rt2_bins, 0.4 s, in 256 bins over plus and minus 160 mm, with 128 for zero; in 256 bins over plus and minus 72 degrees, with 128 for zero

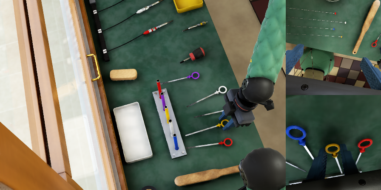R 631 -405 23, 42 1 -91, -1 100 0, 27. L 678 -103 304, 0 0 -100, 0 -100 0, 110. Camera 856 86 1311, 0 -46 -89, -96 24 -13

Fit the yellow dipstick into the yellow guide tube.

0 136 126 184 104 137 165 255 128 128 128 128 128 128 0
